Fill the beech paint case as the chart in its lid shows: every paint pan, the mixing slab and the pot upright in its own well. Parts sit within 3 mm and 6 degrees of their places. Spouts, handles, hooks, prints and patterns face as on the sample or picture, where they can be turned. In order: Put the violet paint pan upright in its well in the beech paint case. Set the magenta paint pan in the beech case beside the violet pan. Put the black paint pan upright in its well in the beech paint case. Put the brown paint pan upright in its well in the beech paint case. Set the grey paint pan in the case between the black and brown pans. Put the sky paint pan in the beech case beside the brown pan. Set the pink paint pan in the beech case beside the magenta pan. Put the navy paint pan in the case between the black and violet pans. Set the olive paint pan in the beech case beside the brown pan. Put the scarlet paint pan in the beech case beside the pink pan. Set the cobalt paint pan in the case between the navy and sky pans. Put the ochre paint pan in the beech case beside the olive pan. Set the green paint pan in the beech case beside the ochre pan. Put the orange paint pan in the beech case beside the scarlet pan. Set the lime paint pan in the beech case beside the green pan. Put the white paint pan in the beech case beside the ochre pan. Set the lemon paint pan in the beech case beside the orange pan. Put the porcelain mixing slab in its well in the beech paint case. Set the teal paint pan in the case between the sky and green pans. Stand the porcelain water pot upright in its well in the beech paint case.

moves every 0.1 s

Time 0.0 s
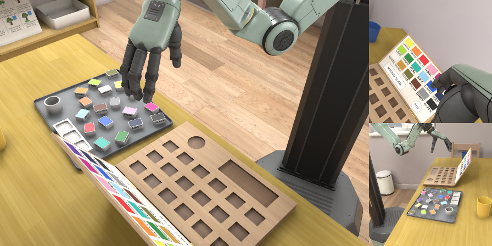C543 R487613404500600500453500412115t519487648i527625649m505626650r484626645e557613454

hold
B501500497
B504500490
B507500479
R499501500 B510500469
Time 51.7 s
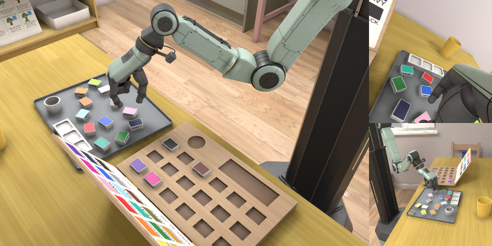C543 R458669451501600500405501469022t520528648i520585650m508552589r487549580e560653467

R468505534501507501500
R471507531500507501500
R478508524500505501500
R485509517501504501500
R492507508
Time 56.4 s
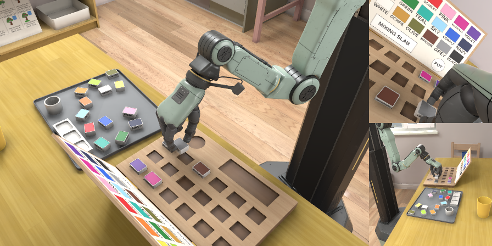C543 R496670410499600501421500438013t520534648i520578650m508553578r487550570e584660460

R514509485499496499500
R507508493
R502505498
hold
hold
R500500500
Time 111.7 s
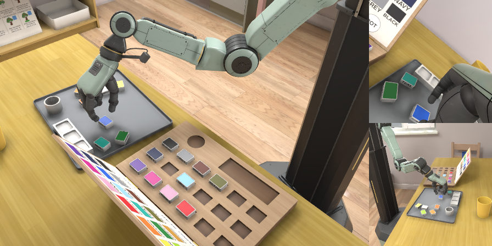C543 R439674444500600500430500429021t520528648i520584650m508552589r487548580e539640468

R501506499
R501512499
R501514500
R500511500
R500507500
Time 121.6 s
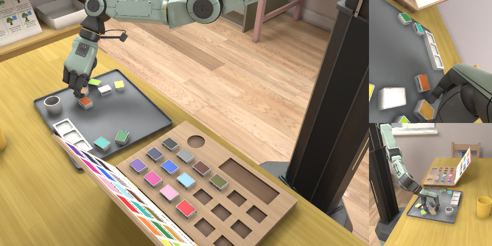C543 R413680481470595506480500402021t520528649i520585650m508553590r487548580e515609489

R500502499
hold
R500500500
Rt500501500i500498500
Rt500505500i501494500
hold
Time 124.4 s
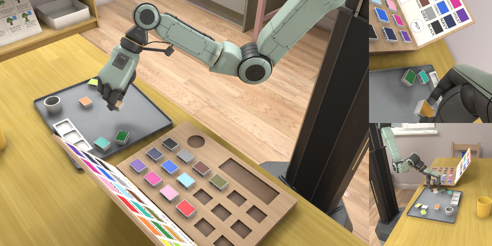C543 R450668447471595513459500409013t519533649i521578650m508553578r487550569e552649469

R539500463499506499500
R538500463499506499500
R538501464500506499500
R538501464500505500500
R539500464500505500500
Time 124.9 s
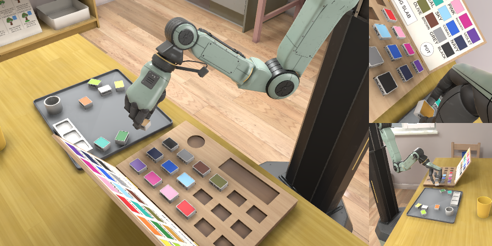C543 R472668427473595516449500414013t519533649i521578650m508553578r487550569e571657462

R539500464500506499500
R539500464500506499500
R539500464499506500500
R538500464499506500500
R539500464500505500500
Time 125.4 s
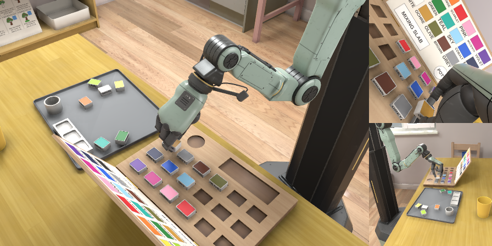C543 R492668410475595519440500420013t519533649i521578650m508553578r487550569e585660459

R539500463500505499500
R539500463500506499500
R538501464500506500500
R539502464499506500500
R538503465499505499500
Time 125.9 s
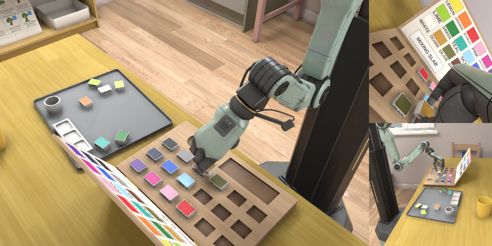C543 R513668390477595522431500428013t519533649i521578650m508553578r487550569e592660456

R536504467500505499500
R532505470500505499500
R525508477500504499500
R516509485
R507507493499501500500
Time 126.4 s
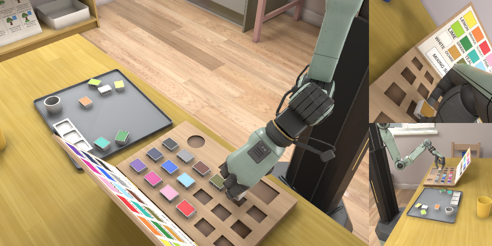C543 R531672374479595524425500434013t519533649i521578650m508553578r487550569e594660451

R502504498
R500503500500500499500
hold
hold
hold
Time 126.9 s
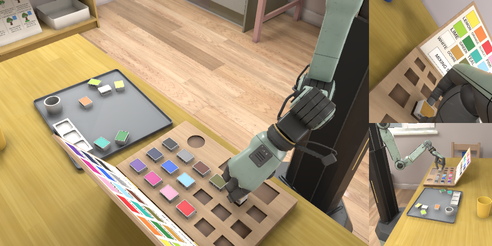C543 R532673373480595524424500435013t519533649i521578650m508553578r487550569e594660451

R500501500
R500503500500499500500t502506499
R501504500
R500504500
R500505500
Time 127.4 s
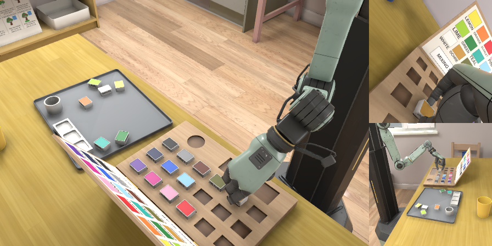C543 R532675373480595523425500434013t521533649i521578650m508553578r487550569e594660452

R500506500
R500504500
hold
hold
R501496499503500503500
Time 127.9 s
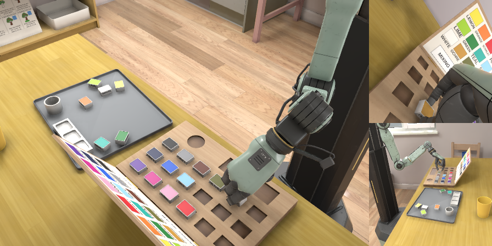C543 R532676373479595524425500434013t520533649i521578650m508553578r487550569e595660452

R502491499505500505500
R501493499504500504500
R500499500
R500503501
R500504501
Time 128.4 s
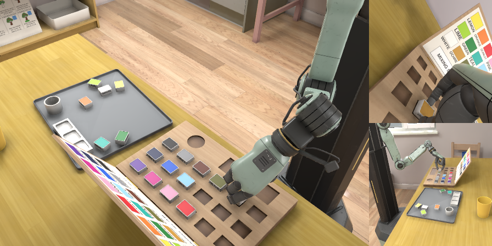C543 R532675373475593528425500434013t521533649i521578650m508553578r487550569e595660451

R500505500
R500506500t499507498
R500504500
hold
hold
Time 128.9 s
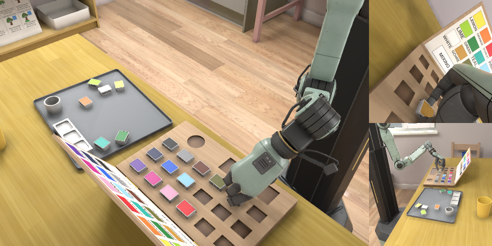C543 R532677373475593528425500434013t520533648i521578650m508553578r487550569e595660452

R500494500498500498500
R500489501495500496500
R499492501496500496500
R500499501
R500502500
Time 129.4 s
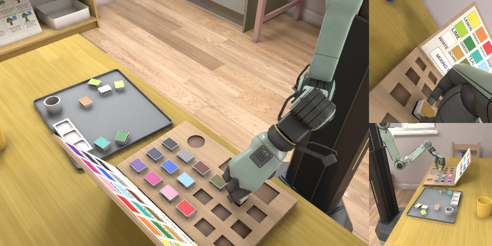C543 R532674373479595524425500434013t519534648i521578650m508553578r487550569e594660451

R500505499
R500506500
R500506500
hold
Rt502506499
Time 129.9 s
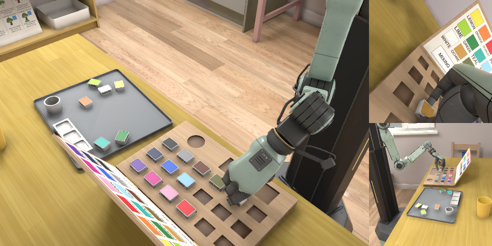C543 R532677373479595524425500434013t519534648i521578650m508553578r487550569e595660452

hold
hold
Rt500503499i500497499
Rt499500500i500501500
hold
